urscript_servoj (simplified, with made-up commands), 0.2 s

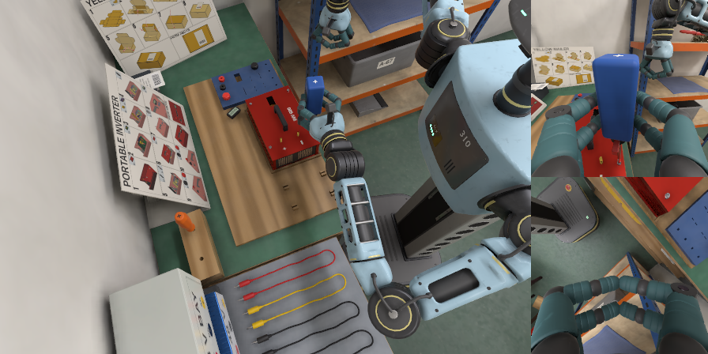R joints 91 113 -76 129 -81 102 -133, 280 -440 182, 0 0 -100, 86 -50 0, 0, tips 19 -7 108, 19 7 109, -19 7 109, -19 -6 109. L joints 64 24 -78 116 -126 20 -75, 378 -194 233, 13 -98 -15, -99 -13 0, 36, tips 19 26 130, 19 -27 131, -19 -27 131, -19 25 130. Torso joints 682. Base. Camera 519 333 896, 1 -44 -90, -99 10 -6
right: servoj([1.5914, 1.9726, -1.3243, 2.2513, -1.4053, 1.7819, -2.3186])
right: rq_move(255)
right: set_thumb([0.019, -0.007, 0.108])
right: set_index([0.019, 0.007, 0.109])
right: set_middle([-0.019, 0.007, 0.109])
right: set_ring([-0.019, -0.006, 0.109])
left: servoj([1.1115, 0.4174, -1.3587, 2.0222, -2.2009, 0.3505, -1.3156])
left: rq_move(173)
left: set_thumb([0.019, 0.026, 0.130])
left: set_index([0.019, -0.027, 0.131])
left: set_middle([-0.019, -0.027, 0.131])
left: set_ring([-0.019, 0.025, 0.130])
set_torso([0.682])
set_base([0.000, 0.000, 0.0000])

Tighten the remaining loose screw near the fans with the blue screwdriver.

right: servoj([1.5915, 1.9700, -1.3232, 2.2483, -1.4048, 1.7837, -2.3187])
right: set_thumb([0.019, -0.005, 0.108])
right: set_index([0.019, 0.005, 0.108])
right: set_middle([-0.019, 0.005, 0.108])
right: set_ring([-0.019, -0.005, 0.108])
left: servoj([1.1107, 0.4178, -1.3662, 2.0177, -2.1987, 0.3520, -1.3187])
left: rq_move(208)
left: set_thumb([0.019, 0.003, 0.123])
left: set_index([0.019, 0.009, 0.115])
left: set_middle([-0.019, 0.011, 0.113])
left: set_ring([-0.019, -0.011, 0.110])
set_base([0.000, 0.000, -0.0003])
